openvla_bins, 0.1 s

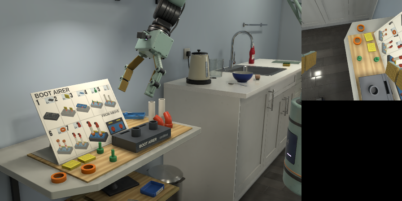R -63 -27 1138, -37 92 -12, -58 -13 81, 176. Base. Camera 518, 0 -97 -24

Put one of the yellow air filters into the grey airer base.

123 133 127 141 114 126 255 128 128 128
